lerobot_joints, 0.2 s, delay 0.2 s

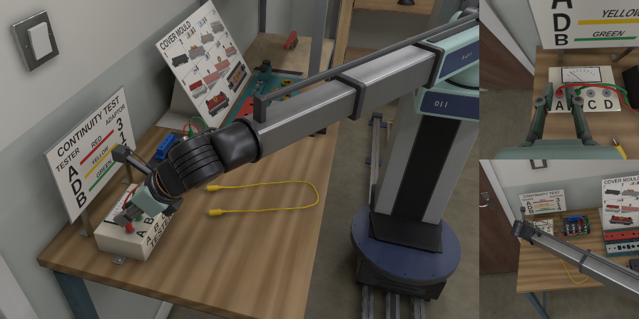R joints 35 90 238 230 -39 -66 -118, 812 -693 106, 1 -70 -71, -100 -2 1, 22. Torso joints 627. Base. Camera 1261 -314 661, -75 -24 -61, -30 95 -1
{"j1.pos": 35.0, "j2.pos": 90.1, "j3.pos": 238.2, "j4.pos": 229.8, "j5.pos": -38.7, "j6.pos": -65.9, "j7.pos": -118.1, "grip.pos": 23, "t1.pos": 627.0, "forward.pos": 0.0, "left.pos": 0.0, "turn_left.pos": 0.0}

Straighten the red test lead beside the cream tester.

{"j1.pos": 35.1, "j2.pos": 90.1, "j3.pos": 238.9, "j4.pos": 230.5, "j5.pos": -39.0, "j6.pos": -66.1, "j7.pos": -118.3, "grip.pos": 0, "t1.pos": 627.0, "forward.pos": 0.0, "left.pos": 0.0, "turn_left.pos": 0.0}
